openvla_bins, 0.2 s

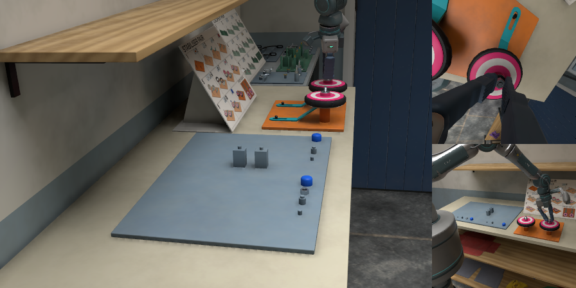R 368 -230 1798, 8 82 57, 10 -57 82, 15. Base. Camera 536, -5 -94 -34

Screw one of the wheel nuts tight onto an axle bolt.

129 127 127 129 153 136 1 128 128 128
